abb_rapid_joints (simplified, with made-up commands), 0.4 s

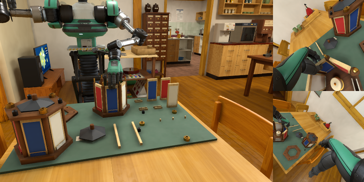R joints 79 72 -40 109 89 -90 14, 443 -303 558, 0 1 -100, 94 35 1, 96, tips 15 -12 123, 21 106 124, 4 106 125, -13 107 122, -28 104 102. L joints 52 34 -64 83 37 -59 46, 578 124 176, -4 -7 -100, -100 8 4, 7, tips 16 -39 124, 22 -62 124, 4 -60 122, -10 -40 66, -21 -39 60. Torso joints 371. Base. Camera 1469 52 468, -92 21 -34, 23 97 0
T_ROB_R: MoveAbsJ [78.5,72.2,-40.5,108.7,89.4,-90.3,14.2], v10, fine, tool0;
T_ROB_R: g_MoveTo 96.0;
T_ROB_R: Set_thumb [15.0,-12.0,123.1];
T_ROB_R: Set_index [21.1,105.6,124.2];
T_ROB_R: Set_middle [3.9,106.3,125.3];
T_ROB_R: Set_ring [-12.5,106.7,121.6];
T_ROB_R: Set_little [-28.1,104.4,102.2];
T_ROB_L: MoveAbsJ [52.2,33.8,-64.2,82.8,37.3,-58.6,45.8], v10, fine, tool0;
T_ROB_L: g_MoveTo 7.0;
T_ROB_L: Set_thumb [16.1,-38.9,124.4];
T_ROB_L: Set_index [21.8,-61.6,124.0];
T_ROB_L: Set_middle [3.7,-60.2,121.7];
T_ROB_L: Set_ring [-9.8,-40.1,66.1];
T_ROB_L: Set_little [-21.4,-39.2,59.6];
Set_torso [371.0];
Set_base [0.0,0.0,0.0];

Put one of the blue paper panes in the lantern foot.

T_ROB_L: MoveAbsJ [52.3,33.9,-64.2,83.0,37.3,-58.8,45.8], v10, fine, tool0;
T_ROB_L: g_MoveTo 10.4;
T_ROB_L: Set_thumb [16.2,-36.5,124.4];
T_ROB_L: Set_index [21.9,-63.6,123.9];
T_ROB_L: Set_middle [3.5,-62.1,121.7];
T_ROB_L: Set_ring [-9.8,-40.1,66.2];
T_ROB_L: Set_little [-21.3,-39.2,59.2];
